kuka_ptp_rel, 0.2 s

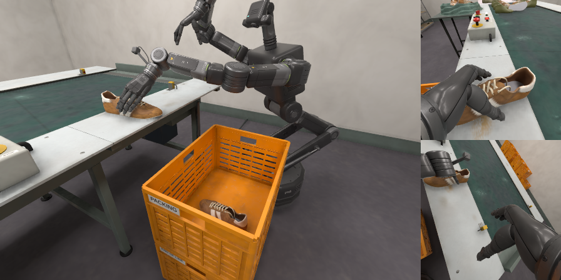R joints 138 27 -68 95 -98 111 -111, 530 -97 1047, 0 0 -100, 100 -10 0, 96, tips 15 -12 123, 21 106 124, 4 106 125, -13 107 122, -28 104 102. L joints 111 12 -77 47 42 -74 105, 844 144 844, 45 -29 -84, -54 -84 0, 96, tips 15 12 123, 21 -101 126, 4 -107 125, -13 -107 122, -28 -105 102. Torso joints 87. Camera 746 969 1113, -26 -82 -51, -96 29 0

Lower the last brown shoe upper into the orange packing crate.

L: GRIP(85.3)
L: SET_thumb({thumb_x 0.0, thumb_y -9.0, thumb_z 1.0})
L: SET_index({index_x 0.0, index_y 4.0, index_z 1.0})
L: SET_middle({middle_x 0.0, middle_y 4.0, middle_z 0.0})
L: SET_ring({ring_x -0.1, ring_y 5.0, ring_z 0.0})
L: SET_little({little_x -0.1, little_y 3.0, little_z 2.0})
